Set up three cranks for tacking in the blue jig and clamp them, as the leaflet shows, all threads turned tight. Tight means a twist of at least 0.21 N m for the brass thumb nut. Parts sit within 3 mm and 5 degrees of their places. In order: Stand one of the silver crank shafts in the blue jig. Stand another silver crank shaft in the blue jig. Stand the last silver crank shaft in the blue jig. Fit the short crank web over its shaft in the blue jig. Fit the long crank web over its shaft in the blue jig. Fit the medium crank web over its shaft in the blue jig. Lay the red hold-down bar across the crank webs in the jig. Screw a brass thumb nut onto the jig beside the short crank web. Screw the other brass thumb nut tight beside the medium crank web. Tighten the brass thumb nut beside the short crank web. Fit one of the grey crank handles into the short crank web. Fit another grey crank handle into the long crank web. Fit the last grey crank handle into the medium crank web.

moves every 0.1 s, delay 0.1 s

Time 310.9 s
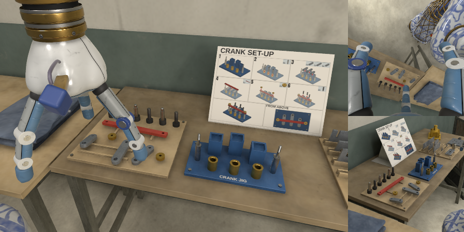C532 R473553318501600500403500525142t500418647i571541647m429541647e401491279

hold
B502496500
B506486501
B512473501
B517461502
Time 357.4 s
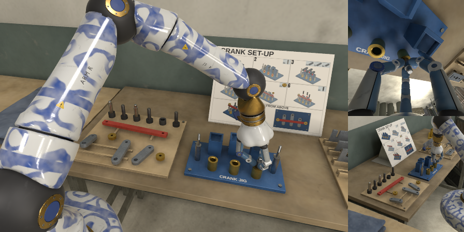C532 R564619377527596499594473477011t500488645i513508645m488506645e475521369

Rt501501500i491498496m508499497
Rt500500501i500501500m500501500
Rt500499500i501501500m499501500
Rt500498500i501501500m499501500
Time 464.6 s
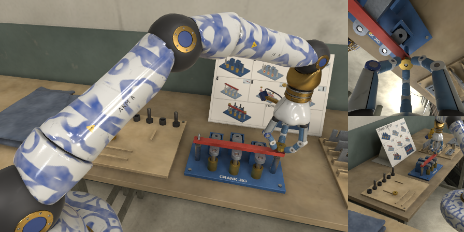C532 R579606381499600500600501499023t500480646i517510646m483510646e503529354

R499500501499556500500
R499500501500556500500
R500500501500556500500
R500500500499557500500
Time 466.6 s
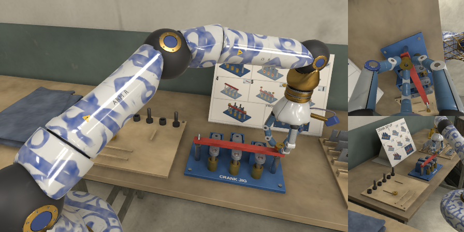C532 R579607381499600500409499458025t500479646i518511646m483510646e500537365

R500500499500496500500t500499500i501501500m499501500
R500500499500477500500t500498500i501501500m498501500
R500500500500456500500t500497500i502502500m498501500
R500500500501446500500m498501499
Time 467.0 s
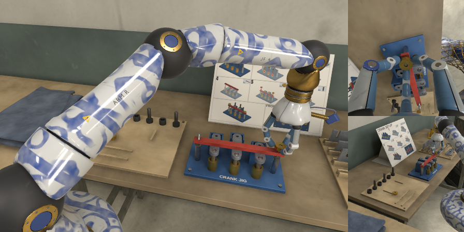C532 R579607381499600500421499439030t500477646i520512646m481512647e500537364

R499500500501444500500t500499500i501501500m498501500
R500499500501444500500i501500500m498501500e500495496
R500499500501444500500t500499500
R500500500501443500500i501500500m498500500
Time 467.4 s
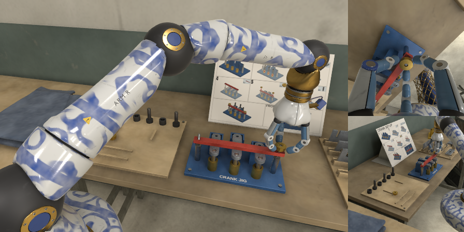C532 R579606381499600500492500400034t500475646i521513646m479513646e501534362

R500500499501443500500m499500500
R500500500501444500500
R499500500500444500500
R500499500500444500500
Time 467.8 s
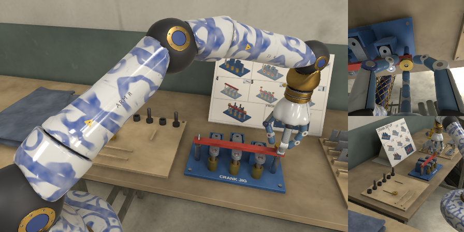C532 R579607381499600500569501427035t500474646i522513646m478513646e502531359

R500499500501444500500
R500500500501443500500
R500500500501443500500
R500500500501444500500
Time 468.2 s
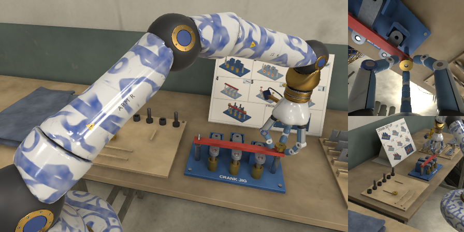C532 R579607381500600500600500503035t500474646i522513646m478513646e503529355

R500500500500444501500e503499494
R500499500500444500500
R499500501501444500500
R499500500501444501500
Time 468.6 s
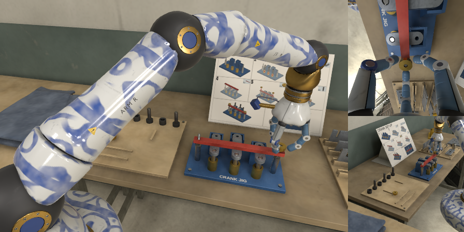C532 R579607381500600500565500576035t500474646i522513646m478513646e505528352

R500500499500443500500
R500500500501443500500
R500499500501444500500
R500499500500444500500
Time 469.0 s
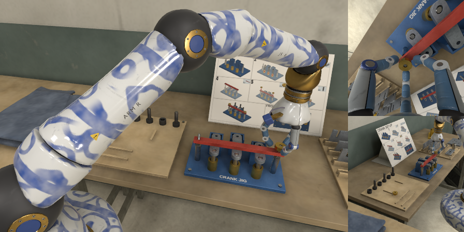C532 R579607381499600500487500599035t500474646i522513646m478513646e507526348

R500500500500444500500
R500500500501444500500
R500500500501444501500e503501494
R500500500500443500500
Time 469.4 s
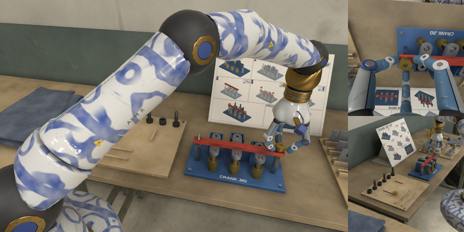C532 R579607381499600500418499557035t500474646i522513646m478513646e509526344

R500500501500443500500
R500499500501444500500
R500499500501448500500
R500499500501467500500
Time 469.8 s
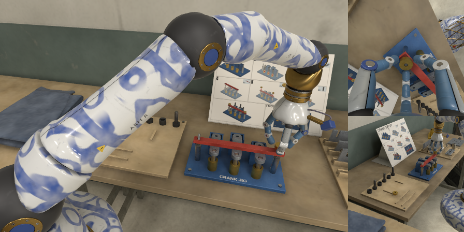C532 R579607381499600500403499477035t500474646i522513646m478513646e511526341

R500500500500488500500
hold
R499500500500500500500
hold
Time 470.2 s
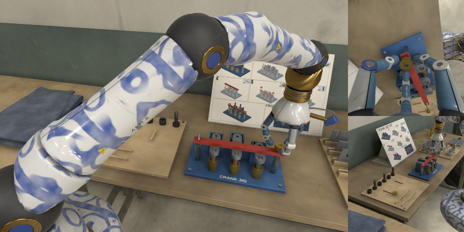C532 R579607381499600500409499458035t500474646i522513646m478513646e511526340

hold
hold
hold
hold
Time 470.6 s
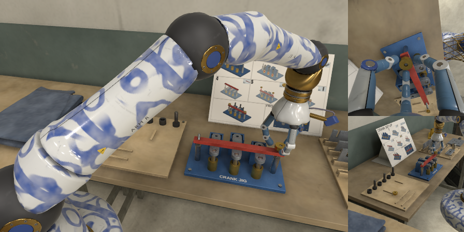C532 R579607381499600500409500458035t500474646i522513646m478513646e511526339

hold
hold
hold
Rt500504500i496498500m504498500
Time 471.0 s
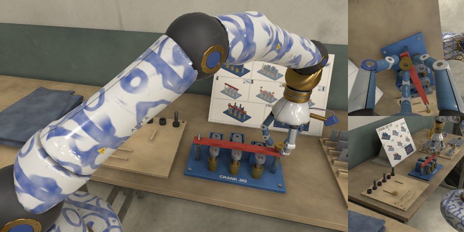C532 R579607381499600500409500458035t500474646i522513646m478513646e511526339

R501500500
Rt500504500i496498500m504498500
R501499499500501500500t500504500i496497500m504498500
Rt500502499i497497498m503498498
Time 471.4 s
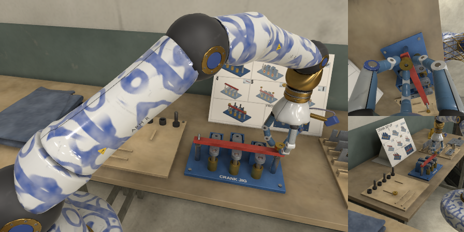C532 R579607381499600500409499459028t500478646i519512647m482511646e511526339

R500500500500504500500t500506497i492495496m508495496
R500500500500523500500t500509495i487492493m512493493
R500499500500544500500t500509496
R500499500499555500500t500509496i487493493m512492494
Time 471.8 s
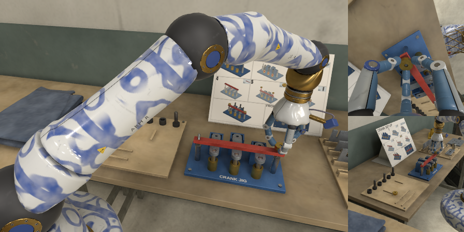C532 R579607381499600500402499481024t500480645i518510646m483510645e511526340

R500499500499557500500t500510496i485492492m513491493
R500499500499556500500t500512495i483491491m515490492
R500499500499556500500t500513494i482491490m515490491
R500499500499557500500
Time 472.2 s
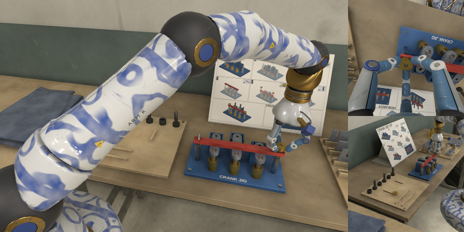C532 R579607381499600500420499560024t500480645i518510646m484510645e509526344

R500499500499557500500
R500499500499556499500
R500499499499556499500
R500499499500556500500
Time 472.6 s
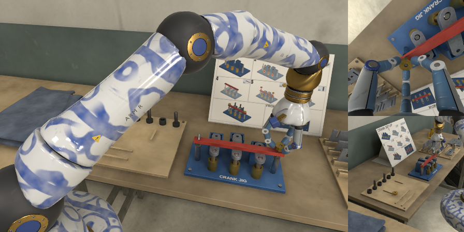C532 R579607381500600500491500600023t500480645i517510646m484510645e507527347

R500499500500557500500
R500499500499557500500
R500499500499556500500e495505512
R500499500500556500500
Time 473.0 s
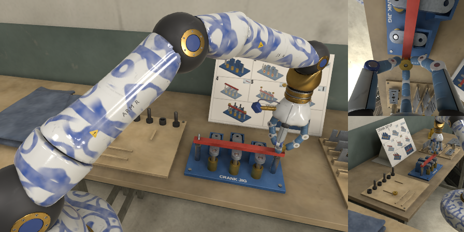C532 R579607381499600500568501573023t500480645i517510646m484510645e506528351

R499499500499557500500
R500499500499557500500
R500499500499556499500
R500499500499556499500
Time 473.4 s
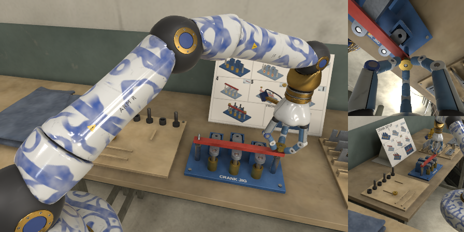C532 R579607381499600500600501498023t500480646i517510645m483509645e504530355

R500499500500556500500
R500499500500556500500i483492491m515490492
R500499500499557500500
R500499500499557500500
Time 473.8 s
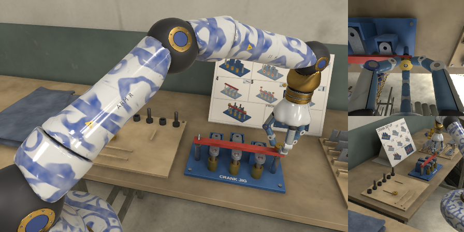C532 R579607381499600500566501425023t500480645i517510645m483509645e502531358

R500499500499556500500
R500499500499556500500
R500499500499557499500e497506509
R500499500499557499500m517490491
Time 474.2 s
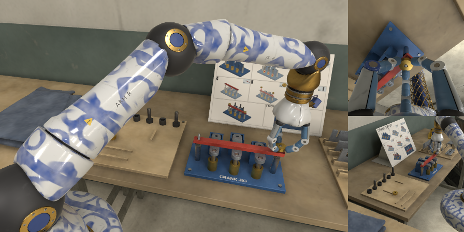C532 R579607381499600500488500401023t500480645i516511645m482509646e501533361

R500499500499556500500
R501499500500556500500
R501499500499553500500
R500499500499533500500
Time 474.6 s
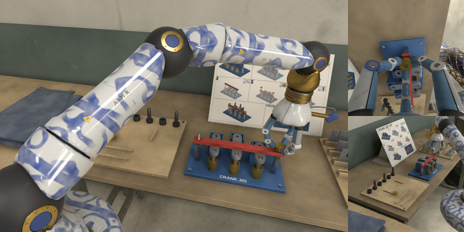C532 R579607381499600500419499442023t500481645i516511645m482510646e500536364

R500499500500512500500i484490491
hold
Rt500510495i487491493m514492492
Rt500507497i490493495m512493494
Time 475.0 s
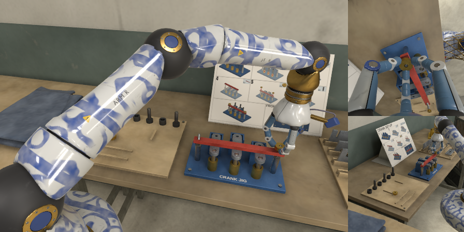C532 R579607381499600500409499459023t500480645i517511646m483510646e500537364

Rt500506498i492495497m509495496
Rt500502499i497498499m503498499
Rt500500499i500500499m499500500
Rt500499500m499500500
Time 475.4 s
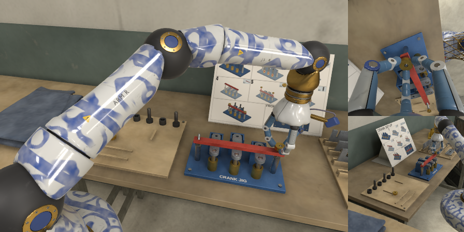C532 R579607381499600500409499459025t500479646i518511646m482510646e500537364

R500499500500496500500t500499500i501501500m499501500
R500499500500477500500t500498500i501501500m499501500e500500500
R500500500500456500500i501501500
R500500500501446500500m499500499
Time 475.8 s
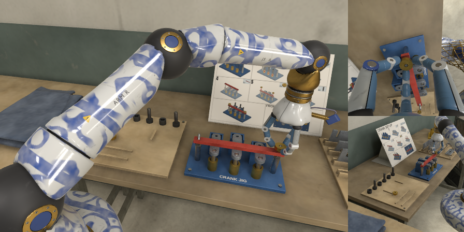C532 R579607381499600500421499439030t500477646i519512646m480512647e500537364

R500500500501444500500
R500500500501444500500i501500500m499500500
R500500500501444500500
R499500500501443500500t500499500i502500500m499501500
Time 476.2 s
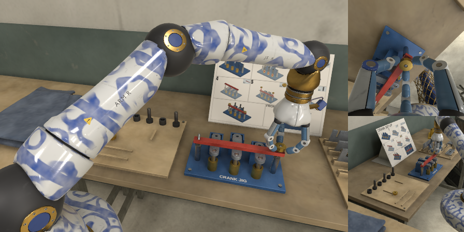C532 R579607381499600500491500400031t500477645i520513646m479512646e501534361

R500500500501443500500t500498501e501496495
R500499500501444500500m499501500
R500500500500444500500t500498501i501500501m499501501
R500500500500443500500
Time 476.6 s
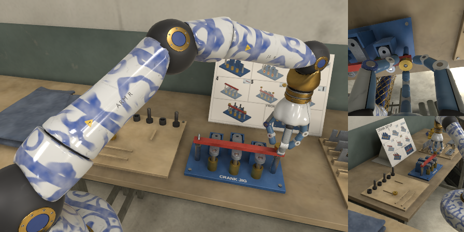C532 R579607381499600500568501427034t500475646i521513646m478512646e502532359

R500499500501443500500
R500499500501444501500
R499500500501444500500
R500500500501444500500
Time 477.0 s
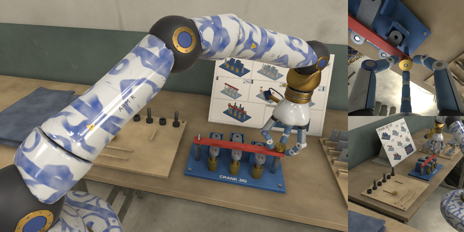C532 R579607381499600500600501502035t500474647i522513647m478513647e504530355

R500499500500444500500
R500500500500444500500
R500500500501443500500
R500499499501443501500e503499494
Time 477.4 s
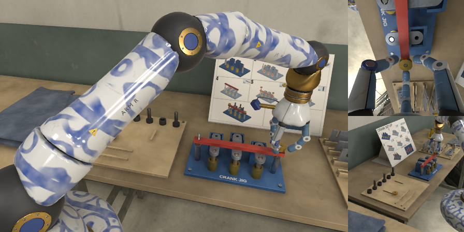C532 R579607381500600500566500575035t500474647i522513647m478513647e505528351

R500500500500444501500
R499500501500444500500
R500500500501444500500
R500500499501444500500
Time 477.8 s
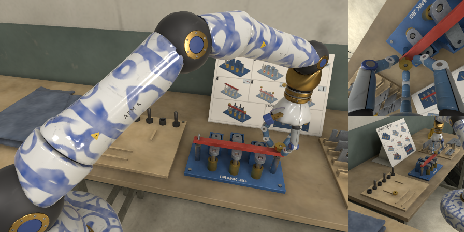C532 R579607381499600500488500599035t500474647i522513647m478513647e507527349

R500500500501444500500
R499499501501444500500
R500499500501443500500
R500500500500443500500
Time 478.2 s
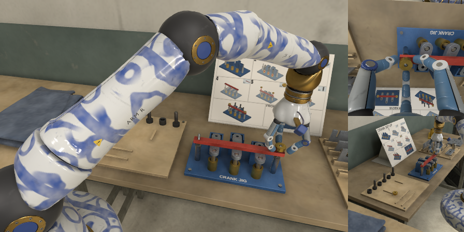C532 R579607381499600500418499557035t500474647i522513647m478513647e509526344

R500500500500444500500
R500500500501444500500
R500499500501448500500
R500499500500467500500
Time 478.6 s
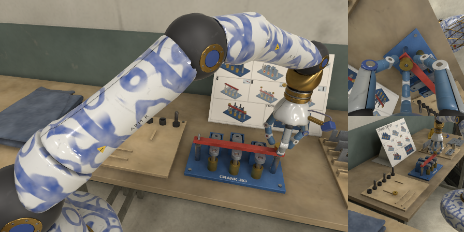C532 R579607381499600500402499478035t500474647i522513647m478513647e511526341

R500500500500488500500
hold
hold
R500499500500500500500
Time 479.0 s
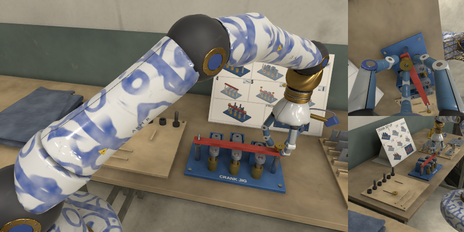C532 R579607381499600500409499459035t500474647i522513647m478513647e512526339

hold
hold
hold
hold
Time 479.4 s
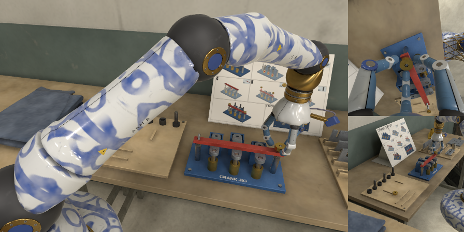C532 R579607381499600500409499459035t500474647i522513647m478513647e512526339

hold
R499500500t500505500i495497500m505497500
hold
Rt500505500i495497500m505497500
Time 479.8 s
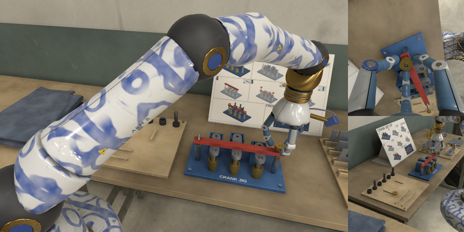C532 R579607381499600500409499459031t500477647i520512647m480512647e512526339

R500499500500501500500t500501500i498499499m502499499
Rt500505498i492495496m507496497
R500500500500504500500t500509496i488493493m511493494
R500500500500523500500t500509496i487493494
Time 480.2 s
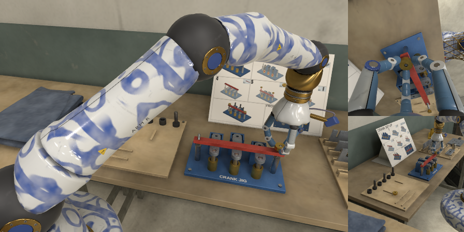C532 R579607381499600500408499461025t500479647i518510647m483510646e512526339

R500499500500544500500i488493494m511494494
R500499500499555500500t500509496i486493493m512493494
R500499500499557500500t500511495i484492492m514491493
R500499500499556500500t500513494i482491490m515490491
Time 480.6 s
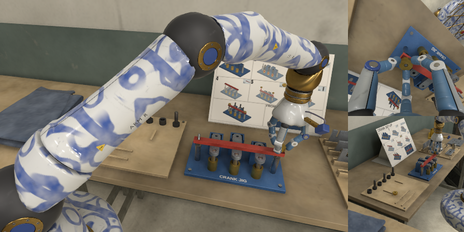C532 R579607381499600500403499524024t500480646i518510646m484510646e510526341

R499499499499556500500i481490490m516490491
R500499499499557500500
R500499500499557500500e493502512
R499499500499556500500
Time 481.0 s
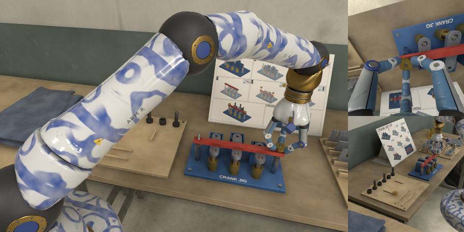C532 R579607381499600500453499588023t500480646i517510646m484510646e509526345

R499499499499556500500
R500499499499556500500
R499499500499556499500
R499499500499557499500
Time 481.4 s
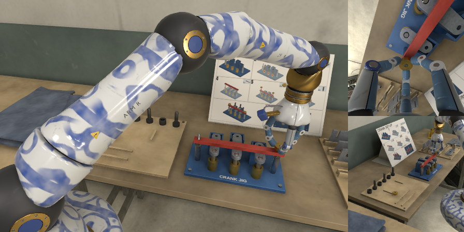C532 R579607381499600500533501594023t500480646i517509646m484510646e506527349

R499499499500557500500
R500499500500556500500
R499499500499556500500
R499499500499556500500
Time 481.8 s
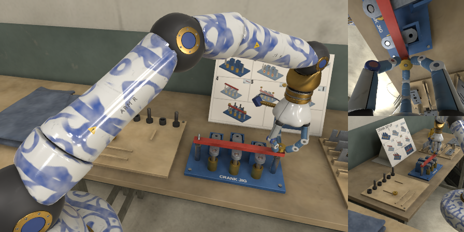C532 R579607381499600500592501539023t500480646i517509646m483510646e504528353

R499499500500557500500
R499499500500557500500
R500499500499556500500
R500499500499556500500
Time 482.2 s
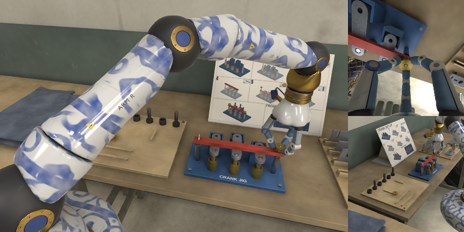C532 R579607381499600500590501457023t500480646i517509646m483510646e503530356

R500499500499556500500e496507510
R500499500499556500500
R500499500499557500500
R500499500499557499500
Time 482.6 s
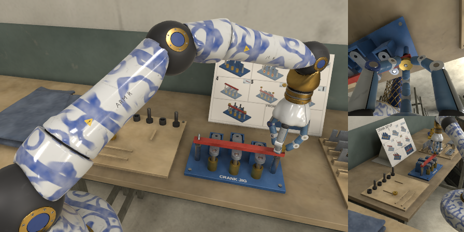C532 R579607381499600500529500404023t500480646i517509646m483510646e502533360

R500499500499556499500t500514493i482491490m516489491
R500499500500556500500
R500499500500557500500
R500499500499557500500
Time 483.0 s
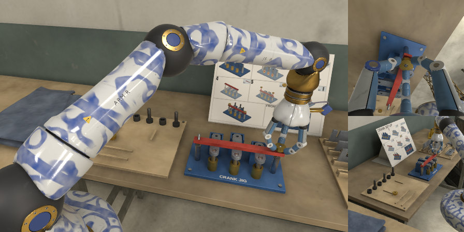C532 R579607381499600501448500414023t500480646i517510646m483510646e500535363

R500499500499552500500e498509507
R500499500499533500500
hold
R500499499500502500500t500511495i485492492m514491492
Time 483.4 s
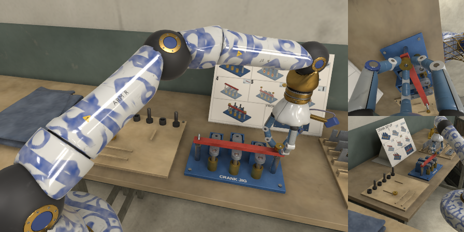C532 R579607381499600500409499459023t500480646i517510646m483510646e500538365

Rt500509496i488493494m511493494
hold
Rt500507497i491495496m509494496
R500499500t500502499i497498499m503498499
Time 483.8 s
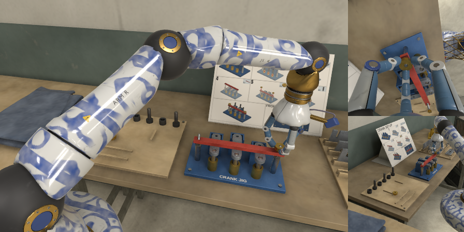C532 R579607381499600500409499460024t500480646i517510646m483510646e500538365

Rt500499500i501500500m500501500
Rt500499500i501501500m499501500
R500499500500496500500t500499500i501501500m499501500
R500499500500477500500t500498500i502501500m498501500
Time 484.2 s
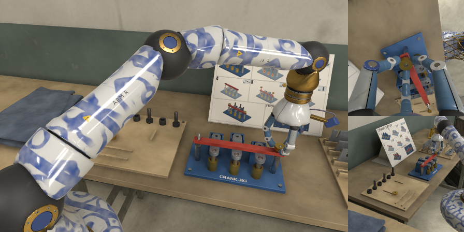C532 R579607381499600500409499459028t500478646i519511647m481511647e500538365

R500500500501456500500t500497500
R500500500501446500500
R500500500501444500500t500499500i502501500m498501500
R500500500501443500500
